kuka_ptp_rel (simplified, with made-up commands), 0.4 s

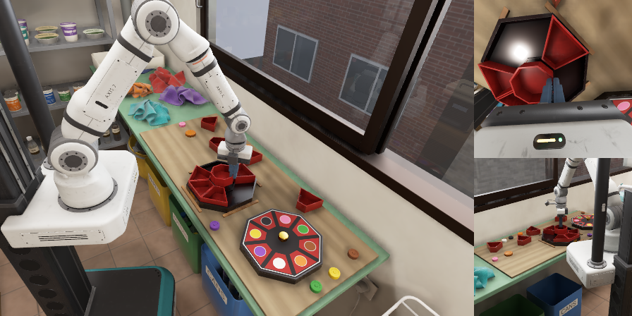R joints -15 32 117 0 31 -58, 510 118 905, 0 0 -100, 95 -31 0, 2. Torso joints 538. Base. Camera 397 -691 1601, 12 79 -61, 99 -10 6

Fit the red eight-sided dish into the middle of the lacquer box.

PTP_REL {A1 0.02, A2 1.28, A3 -0.08, A4 0.02, A5 -1.19, A6 -0.04}
GRIP(0.0)
